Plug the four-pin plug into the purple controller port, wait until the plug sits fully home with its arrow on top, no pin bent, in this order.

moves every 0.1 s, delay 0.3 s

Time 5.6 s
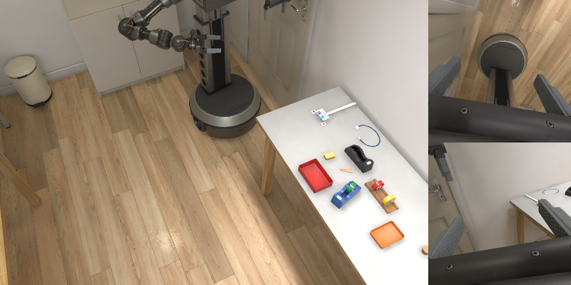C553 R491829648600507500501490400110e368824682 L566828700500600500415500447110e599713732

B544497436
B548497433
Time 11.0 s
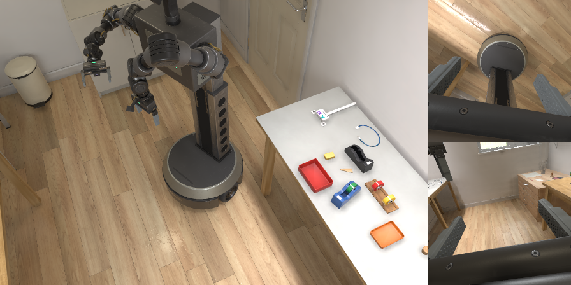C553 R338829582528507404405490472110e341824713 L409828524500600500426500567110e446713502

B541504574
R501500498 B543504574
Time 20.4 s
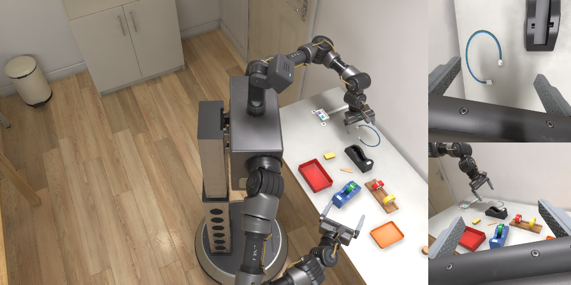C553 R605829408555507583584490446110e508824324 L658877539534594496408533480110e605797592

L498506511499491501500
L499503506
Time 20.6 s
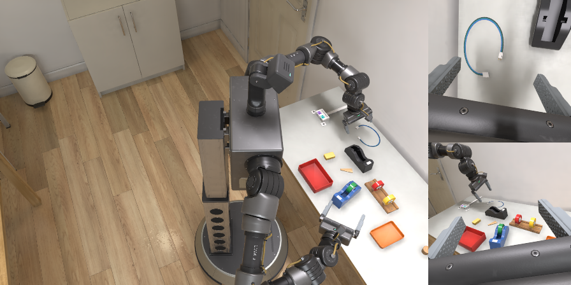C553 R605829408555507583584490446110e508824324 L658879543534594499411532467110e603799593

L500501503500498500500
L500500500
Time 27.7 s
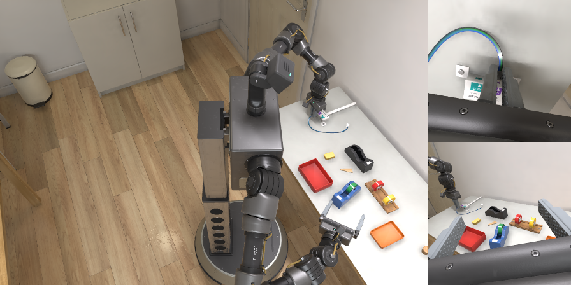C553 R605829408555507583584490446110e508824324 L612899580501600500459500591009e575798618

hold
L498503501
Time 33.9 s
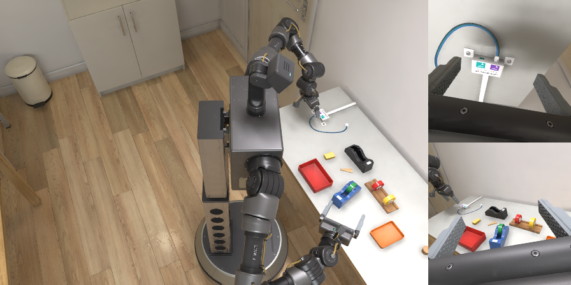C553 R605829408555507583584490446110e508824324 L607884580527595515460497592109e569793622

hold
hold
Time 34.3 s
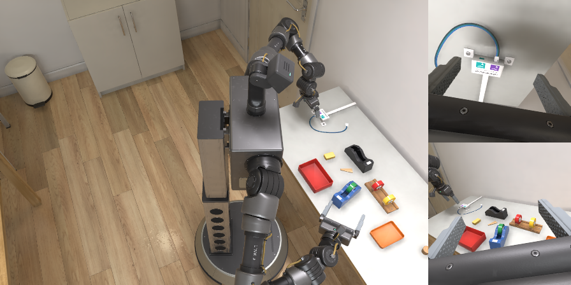C553 R605829408555507583584490446110e508824324 L607884580527595515460497592109e569793622

hold
hold
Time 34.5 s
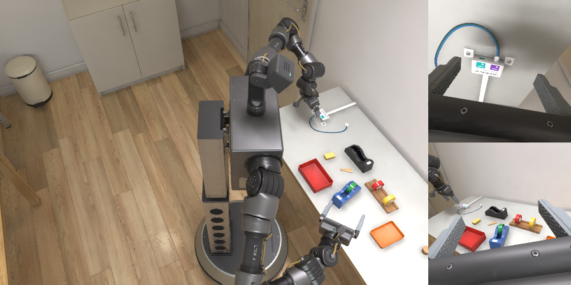C553 R605829408555507583584490446110e508824324 L607884580527595515460497592109e569793622

hold
hold
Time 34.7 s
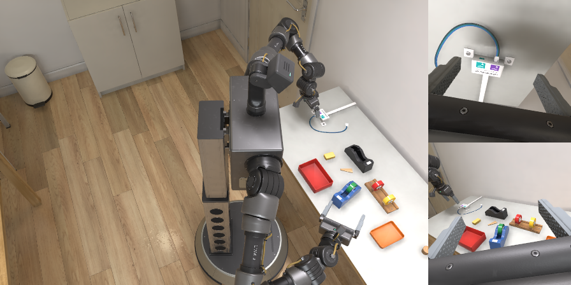C553 R605829408555507583584490446110e508824324 L607884580527595515460497592109e569793622

hold
hold
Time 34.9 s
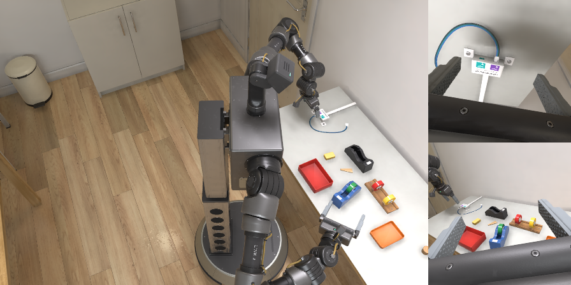C553 R605829408555507583584490446110e508824324 L607884580527595515460497592109e569793622

done
